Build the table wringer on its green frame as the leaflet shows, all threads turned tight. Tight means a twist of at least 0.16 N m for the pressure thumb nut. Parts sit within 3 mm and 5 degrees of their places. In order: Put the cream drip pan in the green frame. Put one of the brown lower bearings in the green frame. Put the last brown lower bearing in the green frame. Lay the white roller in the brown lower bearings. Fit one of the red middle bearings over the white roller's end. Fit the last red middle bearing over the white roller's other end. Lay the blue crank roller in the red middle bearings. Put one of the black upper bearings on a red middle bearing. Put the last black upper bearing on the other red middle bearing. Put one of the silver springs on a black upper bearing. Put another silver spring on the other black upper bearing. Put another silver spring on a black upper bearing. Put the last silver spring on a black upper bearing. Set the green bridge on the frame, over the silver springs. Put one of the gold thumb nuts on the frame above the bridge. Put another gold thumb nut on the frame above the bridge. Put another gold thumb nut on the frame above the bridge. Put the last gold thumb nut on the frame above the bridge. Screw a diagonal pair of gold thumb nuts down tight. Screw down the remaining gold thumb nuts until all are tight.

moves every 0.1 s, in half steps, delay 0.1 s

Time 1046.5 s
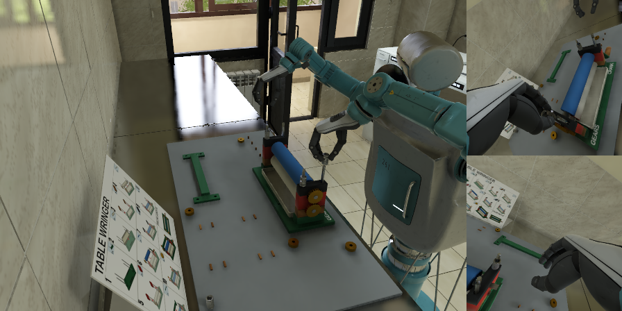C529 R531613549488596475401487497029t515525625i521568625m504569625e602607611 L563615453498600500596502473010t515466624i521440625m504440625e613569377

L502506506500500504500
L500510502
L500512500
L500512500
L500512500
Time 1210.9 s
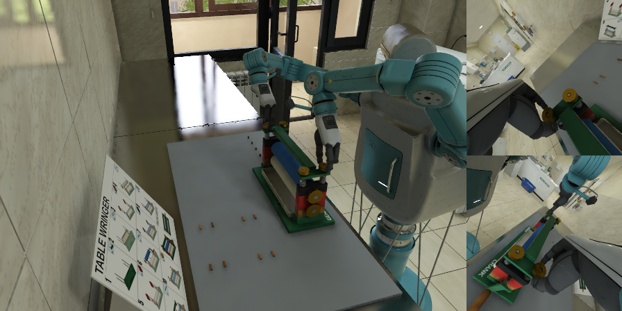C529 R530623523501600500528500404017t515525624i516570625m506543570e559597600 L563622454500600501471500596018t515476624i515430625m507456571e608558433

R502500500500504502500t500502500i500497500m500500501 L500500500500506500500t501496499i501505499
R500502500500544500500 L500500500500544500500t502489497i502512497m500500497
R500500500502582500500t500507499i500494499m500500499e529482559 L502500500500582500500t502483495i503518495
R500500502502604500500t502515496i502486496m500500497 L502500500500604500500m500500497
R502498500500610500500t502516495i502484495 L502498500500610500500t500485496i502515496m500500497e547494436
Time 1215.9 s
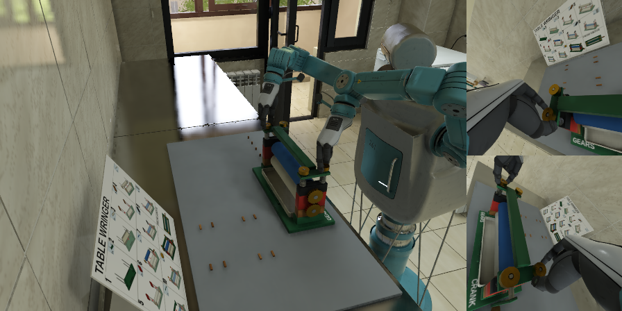C529 R530622523500600500455500411017t515525624i516570625m507544563e566591610 L563622454500600500545500590017t516475624i515431625m506455563e616558420

R498500500500386500500t500501500i499502501m500499509 L500502500500388500500t499500500m500501508
R500500498498404500500t500504500i499497501m499500508 L500500500500406500500t499499500i500502500m500500508
R502500498498432502500i500496500 L500500500500434500500t500495499i501505499m500500506
R502500500500472502500t500502500i500497500 L500500500500474500500t501489498i502511498m500499500
R502500500500512500500t500506498i501494498m500501500 L500502500500514500500t501483496i502516496m500500497
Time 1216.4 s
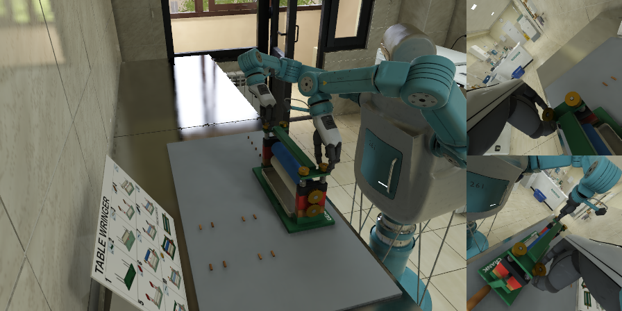C529 R530623523500600499541499409014t515526625i515569626m506543573e557598597 L563622454500600501459499591015t515474624i515432625m506457573e607559434

R500500500502554500500t501513497i502487497m500500497 L500500500500554500500t501484496i502516496
R500500500502588500500t502519494i503482494e533482564 L500500500500588500500t501484495i502517495m500500497e532484466
R500500500500606502500i502483495m500500497 L500500500500606500500t501484495m500500497
R502498502498610502500m500500497 L500500500500610500500m500500497
R500498500498608500500m500500497 L500500500500608500500m500500497
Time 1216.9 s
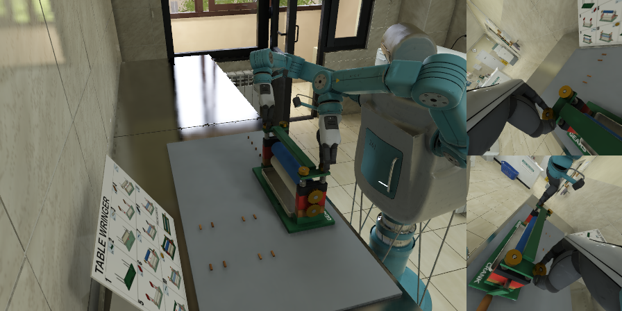C529 R530623523500600501489501401011t514529624i516566625m506544571e562595607 L563623454501600500511500599011t515472624i515434625m507456569e612557427

R500498500498608500500t504517495m500500497e516456503 L500500500500608500500e552522415
R500498500500610500500m500500497 L500500500502608500500m500500497
R500500498500612500500 L500500500502610500500
R500498498498600500500m500500497e491450444 L500500500500600500500e548556419
R498498500498574500500 L500500500500572500500m500499498
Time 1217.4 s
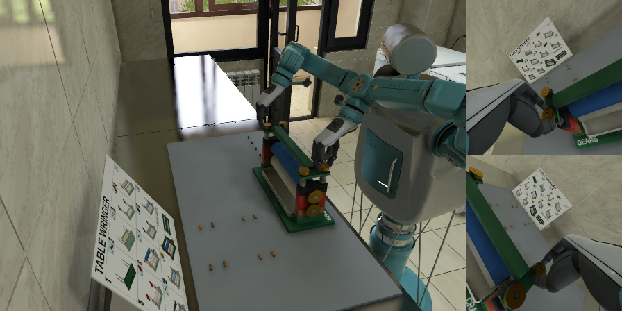C529 R530623523500600501411500455011t515529624i515566625m506544566e565584606 L563623454501600500590499544011t515472624i515434625m507457565e625565404

R498498500500536500500t502509498i501491498m500500499 L500500500500534500500t501491498i502509498m500499499
R498498500500496500500t500501500i500499500m500500502 L500500500500496500500t500499500i500501500m500500501
R500500500500458500500t500499500i500501500m500500502 L498500502500456500500t500501500i500499500
R500500500500420500500t500499500i500502500 L498500502500418498500t500501500i500499500e463446566
R500500502500396498500t500499500i500502500 L500500500500396500500t500502500i500498500
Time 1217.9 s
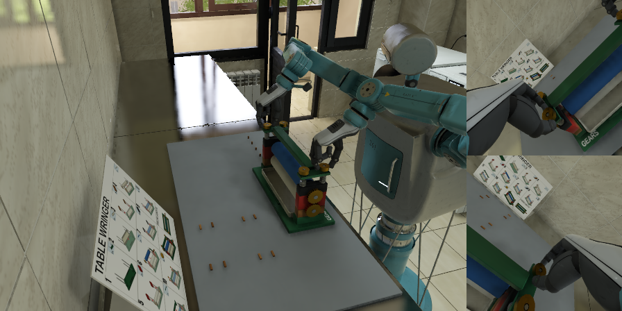C529 R530623523500600500404500474014t515527624i515567625m506544565e565582603 L563623454500600500596500526014t515473624i515433625m507456564e627569400

R498500502500390500500t500499500e506544540 L500500500500390500500
R498500500500390500500i501501500 L500500500500390500500
R498500500500392500500t500498500i500501500m500500501 L500500498498392500500e450476589
R498502500500390500500t500498500m500500504 L500500500498392500500t501501500m500501502
R500502500498388500500t500498500m500500505 L500500500500390500500t501502500i500499500m500501506
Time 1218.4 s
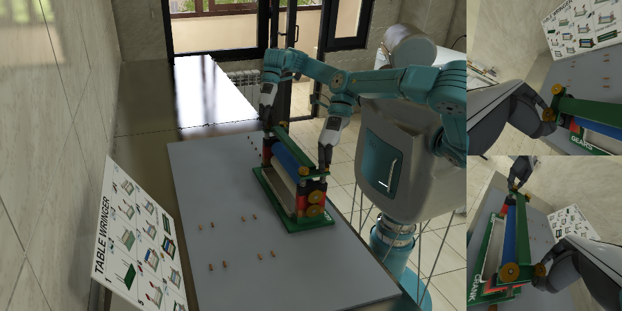C529 R530623523500600501467501406017t515525624i515570625m506544566e565593609 L563623454501600501532499595016t515475624i515431625m507456565e615558422

R500500498498394500500t500504500i500496500m500500507 L500502500500396500500t500497500i500503500m500500509
R500500498500422500500i500497500 L498500498498422500500t500496500e474508537
R502500500500456502500t500501500i500499500 L500500500498458500500t500490498i501509498m500499501
R502500500500496502500t500501500i500498500 L502500502500498500500t501485496i502515496m500500497
R502500500502536500500t501507498i501491498m500500499e514490529 L502500500502536500500t502483495i503517495
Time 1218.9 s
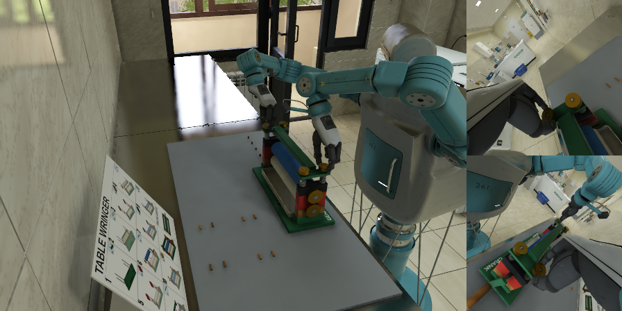C529 R530623523500600499543499410015t515526625i515569626m506543574e557598597 L563623454500600500457500590013t515473624i515433625m507457573e606559434

R500500502502576500500t501510498i501489498m500500497 L500500500502576500500m500500497
R500500502500600500500t501509498i501492498 L500500500500602500500i502516495m500500497
R500500500500610500500t501509498i501491498m500500497e537470556 L500500500500610500500m500500497e545496438
R500500500500610500500t502510498i502488497m500500497 L500500500500608500500m500500497
R500500500498608502500t502512497i502487497m500500497 L500500500500608502500
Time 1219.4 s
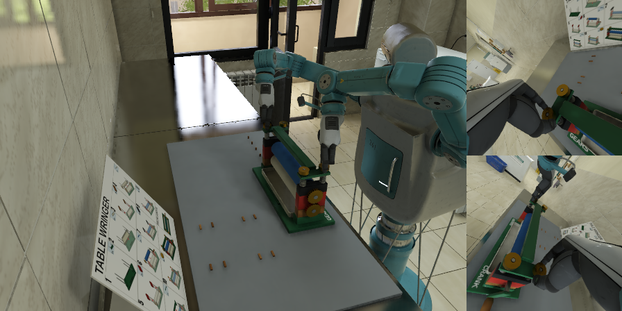C529 R530623523500600501477501403012t514528624i516567625m506544571e564594608 L563623454501600500523500597011t516471624i515434625m507457568e613558424

R500500500498608500500t502514496i501485496m500500497 L500500500500608500500m500500497e551530409
R500500500500612500500t502515496m500500497 L500500500500610500500
R500500500500610500500t502513496i501487496m500500497e493446446 L500500500502608500500
R500498500498584502500t502511497i502488497m500500497 L500500500502584500500t500484495m500499499
R498498500498554500500t502510497i502490497 L500498500500554500500
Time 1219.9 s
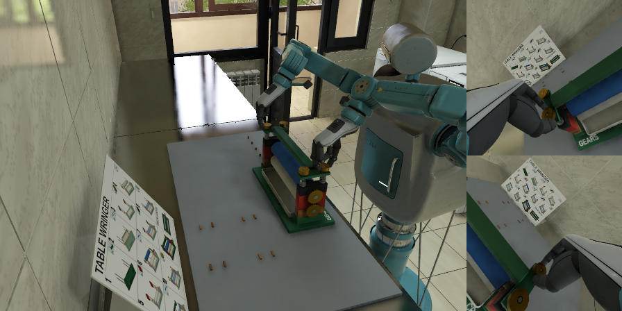C529 R530623523500600501406500466011t515529624i515566625m506544566e566582604 L563623454500600500594500533011t516471624i515434625m507457564e627567401

R498500502500528500500t502509498i501491498m500501498 L498498502498526500500
R500500500500510500500
Rt502512497i501490497m500501499
hold
R500500500500498500500t501508498i501493498 L500500500500496500500t500488497i502512497m500499499
